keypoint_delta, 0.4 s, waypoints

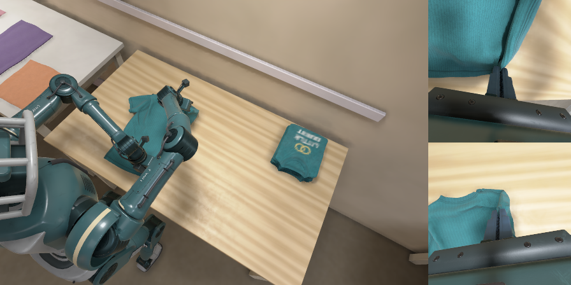R -99 923 668, 28 88 39, 90 -10 -41, 3. L -230 1000 373, 29 95 -13, 88 -32 -36, 3. Base. Camera 1844, 3 89 46, 100 -3 0

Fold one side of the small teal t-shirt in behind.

R451506514517495502510492510 L475505511522489490516497493
